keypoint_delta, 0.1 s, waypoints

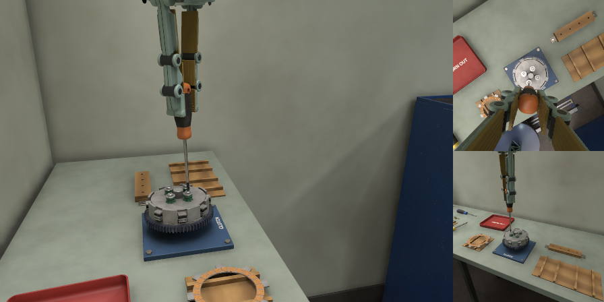R -79 119 633, 0 100 0, 42 0 91, 31. Base. Camera 395, 0 32 95, 100 0 0

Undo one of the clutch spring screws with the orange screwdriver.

R500500502497501512503501486 B500500500
